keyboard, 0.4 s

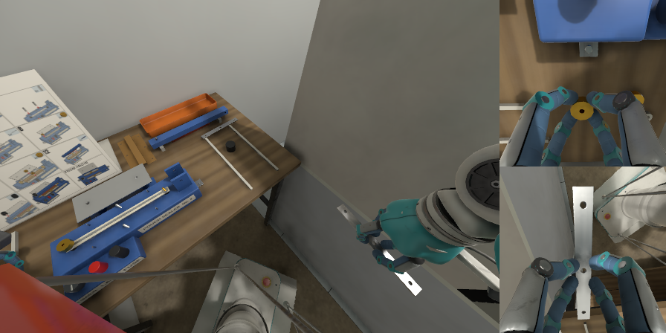R 234 328 62, 1 100 0, -96 1 27, 20, tips 0 -14 122, 19 0 123, 0 19 123, -16 0 123. L -481 400 3, 0 100 -2, 99 0 -12, 18, tips 0 15 122, 16 0 123, 0 -17 123, -15 0 123. Base. Head 20 55. Camera 454, 0 82 57, 100 0 0

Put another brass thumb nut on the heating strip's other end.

R> x15 L> d65 r54 w53 e13 x14
